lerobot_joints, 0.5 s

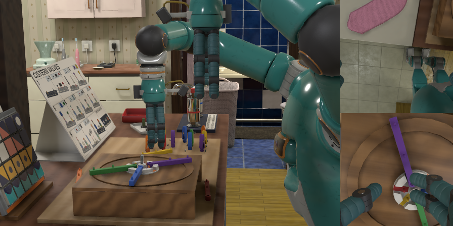R joints 132 50 -81 98 113 -88 -22, 463 -24 140, -2 4 -100, -16 99 4, 33, tips 0 -26 145, 12 24 147, -12 24 147. L joints 168 94 -96 108 -48 116 -35, 344 296 324, 0 0 -100, 0 -100 0, 126, tips 0 75 145, 12 -74 147, -12 -74 147. Torso joints 393. Base. Camera 353 1223 466, 6 -98 -20, -100 -6 -2
{"right_j1.pos": 132.1, "right_j2.pos": 49.5, "right_j3.pos": -81.3, "right_j4.pos": 97.7, "right_j5.pos": 113.2, "right_j6.pos": -88.5, "right_j7.pos": -22.3, "right_grip.pos": 26, "right_thumb_x.pos": 0.0, "right_thumb_y.pos": -26.3, "right_thumb_z.pos": 145.1, "right_index_x.pos": 11.5, "right_index_y.pos": 24.2, "right_index_z.pos": 146.7, "right_middle_x.pos": -11.5, "right_middle_y.pos": 24.2, "right_middle_z.pos": 146.6, "left_j1.pos": 167.9, "left_j2.pos": 94.0, "left_j3.pos": -96.1, "left_j4.pos": 108.1, "left_j5.pos": -48.2, "left_j6.pos": 116.1, "left_j7.pos": -35.0, "left_grip.pos": 100, "left_thumb_x.pos": 0.0, "left_thumb_y.pos": 75.1, "left_thumb_z.pos": 145.4, "left_index_x.pos": 11.5, "left_index_y.pos": -74.1, "left_index_z.pos": 146.5, "left_middle_x.pos": -11.5, "left_middle_y.pos": -74.1, "left_middle_z.pos": 146.5, "t1.pos": 392.8, "forward.pos": 0.0, "left.pos": 0.0, "turn_left.pos": 0.0}

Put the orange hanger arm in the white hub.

{"right_j1.pos": 132.3, "right_j2.pos": 48.4, "right_j3.pos": -87.7, "right_j4.pos": 79.2, "right_j5.pos": 111.9, "right_j6.pos": -88.3, "right_j7.pos": -2.4, "right_grip.pos": 29, "right_thumb_x.pos": 0.0, "right_thumb_y.pos": -27.5, "right_thumb_z.pos": 145.0, "right_index_x.pos": 11.5, "right_index_y.pos": 25.9, "right_index_z.pos": 146.7, "right_middle_x.pos": -11.5, "right_middle_y.pos": 25.9, "right_middle_z.pos": 146.6, "left_j1.pos": 168.0, "left_j2.pos": 93.9, "left_j3.pos": -96.0, "left_j4.pos": 108.0, "left_j5.pos": -48.1, "left_j6.pos": 116.2, "left_j7.pos": -35.0, "left_grip.pos": 100, "left_thumb_x.pos": 0.0, "left_thumb_y.pos": 75.1, "left_thumb_z.pos": 145.4, "left_index_x.pos": 11.5, "left_index_y.pos": -74.1, "left_index_z.pos": 146.5, "left_middle_x.pos": -11.5, "left_middle_y.pos": -74.1, "left_middle_z.pos": 146.5, "t1.pos": 392.0, "forward.pos": 0.0, "left.pos": 0.0, "turn_left.pos": 0.0}
